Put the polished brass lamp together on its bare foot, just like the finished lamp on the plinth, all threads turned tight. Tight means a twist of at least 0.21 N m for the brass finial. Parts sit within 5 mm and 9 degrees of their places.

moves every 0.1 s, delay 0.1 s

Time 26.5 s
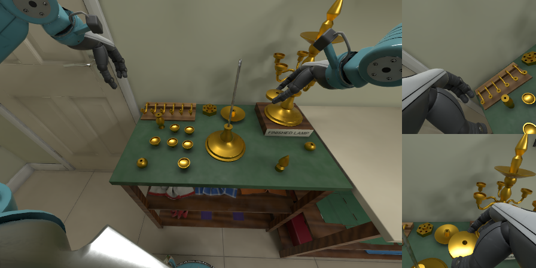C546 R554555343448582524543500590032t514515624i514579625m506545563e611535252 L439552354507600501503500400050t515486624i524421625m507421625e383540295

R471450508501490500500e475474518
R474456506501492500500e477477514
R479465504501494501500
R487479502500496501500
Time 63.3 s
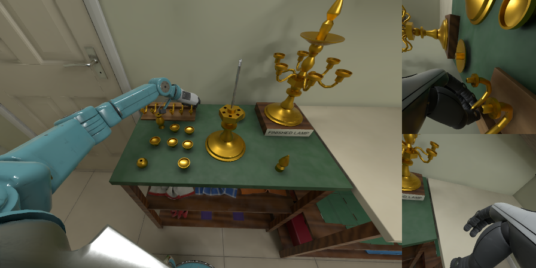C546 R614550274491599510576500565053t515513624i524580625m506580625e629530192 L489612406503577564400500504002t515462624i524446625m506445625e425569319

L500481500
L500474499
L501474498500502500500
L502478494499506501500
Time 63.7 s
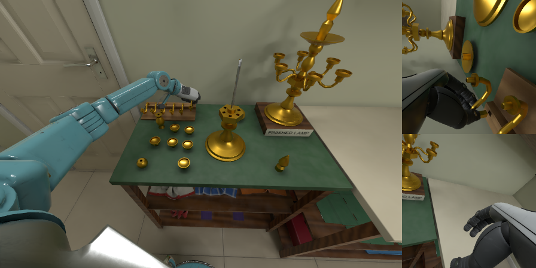C546 R614550274491599510576500565053t515513624i524580625m506580625e629530192 L489604406503577564400500504002t515462624i524446625m506445625e424567320

L504482488498510503500
L508480481497514504500
L510476475496517505500
L512473471497519505500
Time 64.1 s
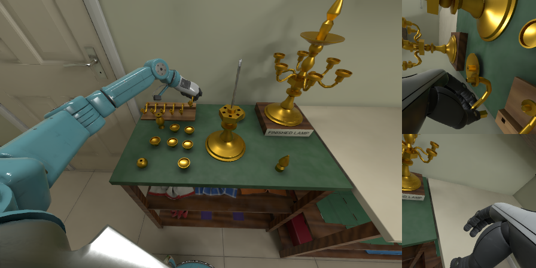C546 R614550274491599510576500565053t515513624i524580625m506580625e629530192 L492596400510579561402496520002t515462624i524446625m506445625e423563321

L512473469497519505500e500484504
L512473468497519506500
L512473468497519506500
L514473467498520506500
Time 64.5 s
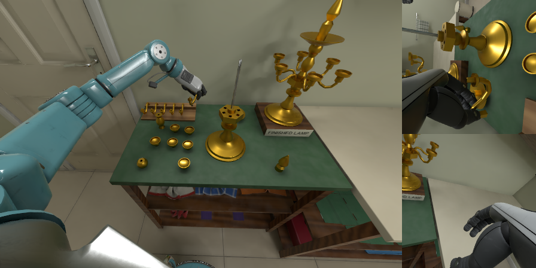C546 R614550275491599510576500565053t515513624i524580625m506580625e629530192 L497585387519582554412490546002t515462624i524446625m506445625e423558323

L514473467499520505500
L514474466499519505500
L514475465499519506500
L514476465499519506500
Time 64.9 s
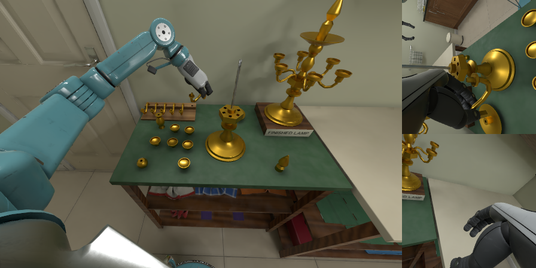C546 R614550275491599510576500565053t515513624i524580625m506580625e629530192 L503574373526584547429484568002t515462624i524446625m506445625e426553324

L514478465500519505500
L513482466501519505500t500488496
L513486466501520505500
L513491467501520505500
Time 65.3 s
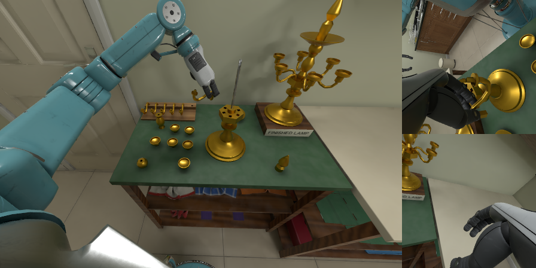C546 R614550275491599510576500565053t515513624i524580625m506580625e629530192 L509566358532586540451479585002t515462624i524446625m506445625e431548326

L513496469501518504500e514494503
L511500476501515504500e511495502
L508501483501511503500
L504501491500506501500
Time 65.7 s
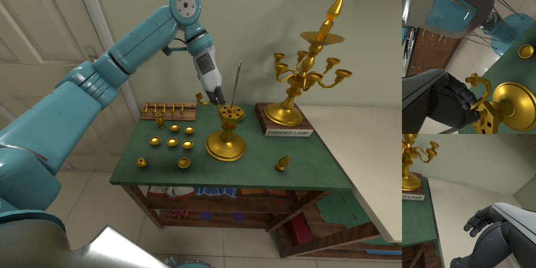C546 R614550274491599510576500565053t515513624i524580625m506580625e629529192 L514565346535587533474475593002t515462624i524446625m506445625e437546327

hold
L500500500
hold
hold
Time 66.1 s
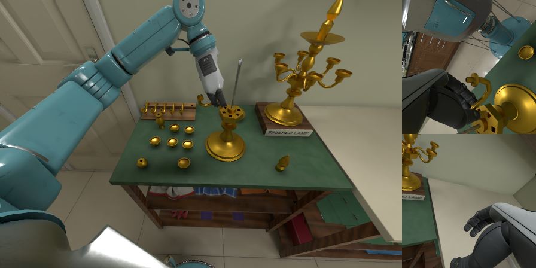C546 R614550274491599510576500565053t515513624i524580625m506580625e629530192 L514565345536587532478475594002t515462624i524446625m506445625e438546327

L504502502499502501500
L508505504498503501500
L508507504499503501500
L504507502
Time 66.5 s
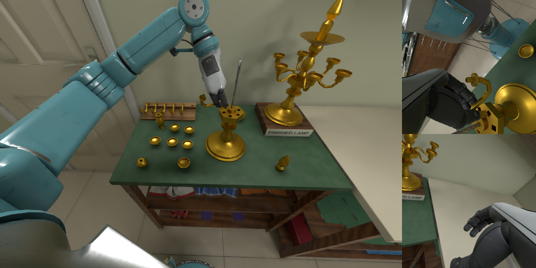C546 R614550274491599510576500565053t515513624i524580625m506580625e629530192 L517566346537588529481476595002t515462624i524446625m506445625e441546328

L501506500
L500505499500500500500
L500503500
L500502500
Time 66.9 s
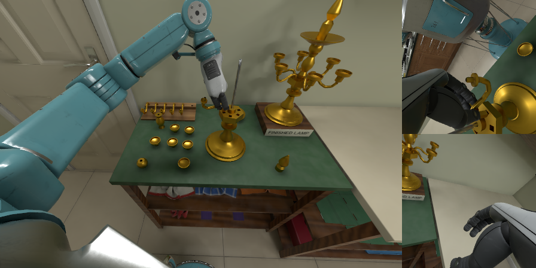C546 R614550274491599510576500565053t515513624i524580625m506580625e629530192 L517568346537588529481476595002t515462624i524446625m506445625e442547328

L500501499t499488496
L500501498
L500501498500500499500
L500501499500500498500
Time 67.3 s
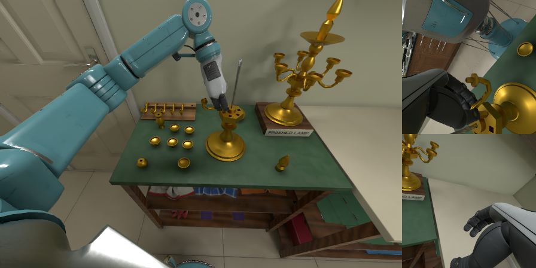C546 R614550274491599510576500565053t515513624i524580625m506580625e629530192 L517569346537588529481476595002t515462624i524446625m506444625e441547328

L500501500500500497500
L500501501499501495500
L498501501498501493500
L497501502497500492500
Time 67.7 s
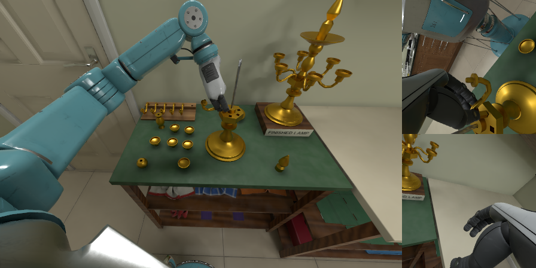C546 R614550274491599510576500565053t515513624i524580625m506580625e629530192 L517569346542586528481478596002t514462624i524446625m506444625e440549327

L496503502496500492500
L496503503496500492500
L498502502497500495500
hold
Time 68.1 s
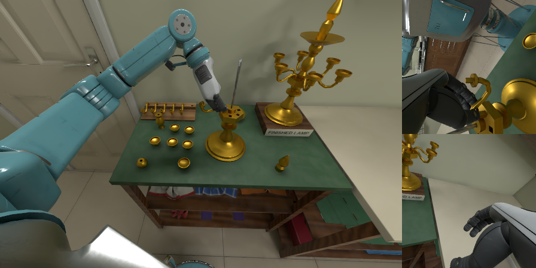C546 R614550274491599510576500565053t515513624i524580625m506580625e629530192 L516570346552582524479485597002t514462624i524446625m506444625e435553326

hold
hold
hold
L497502501496501496500
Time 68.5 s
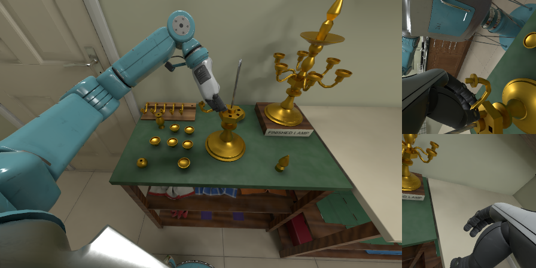C546 R614550274491599510576500565053t515513624i524580625m506580625e629530192 L516570346552582524479486597002t514462624i524446625m506444625e435553326

L495505503492501493500
L495507504492500493500
L498507503494500496500
L499506501496500498500
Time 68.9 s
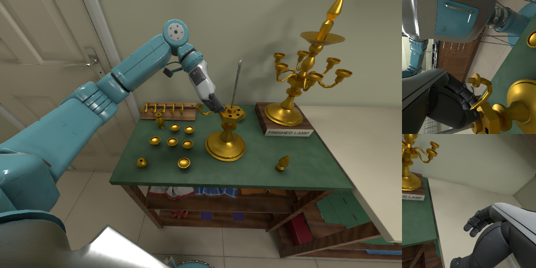C546 R614550274491599510576500565053t515513624i524580625m506580625e629530191 L515572347559579516478496598002t514462624i524446625m506444625e433557325

L500505501497500499500
hold
hold
hold
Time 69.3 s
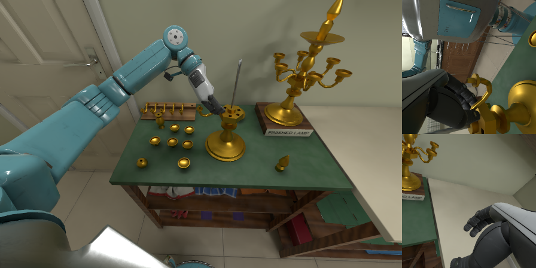C546 R614550274491599510576500565053t515513624i524580625m506580625e629530192 L515574347560579513479500598002t514462624i524446625m506444625e433558325

Lt500494498i499503499m500504498
Lt499500500i500501500m500501500
Lt500501500i500499500m500499500
Lt500501500i500498500m500498500
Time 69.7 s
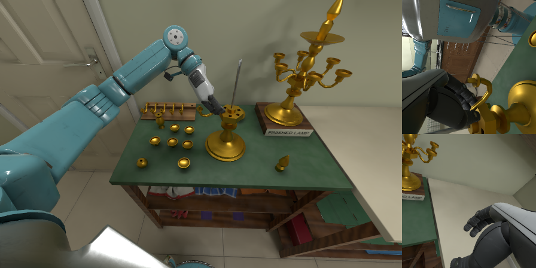C546 R614550274491599510576500565053t515513624i524580625m506580625e629530192 L515574347560579513478500598004t514464625i524445626m506444626e433558325

Lt500501500i500497500m500497500
Lt500502500i500497500m500497500
Lt500508500i500491500m500492500
hold
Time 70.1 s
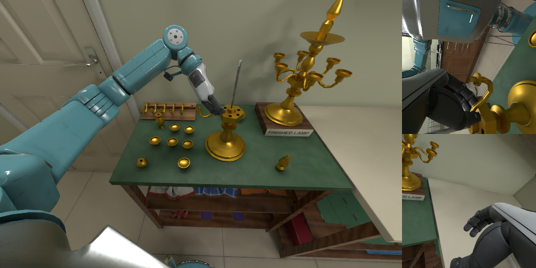C546 R614550274491599510576500565053t515513624i524580625m506580625e629530192 L515574347560579513478500598010t514466625i524442626m506441625e433558325

Lt501506500m500494500
hold
hold
hold
L496496499
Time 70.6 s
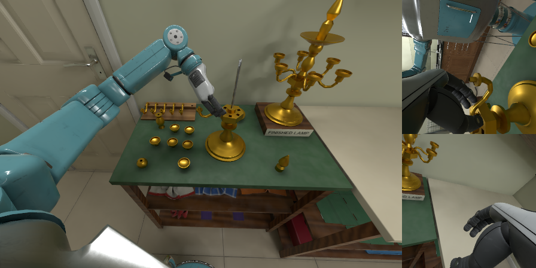C546 R614550274491599510576500565053t515513624i524580625m506580625e629530192 L515574347560579513478500598024t515473625i524434626m506434625e433558325

L489487498
L485480497
L484478497500499501500
L488482498499495502500e488489499
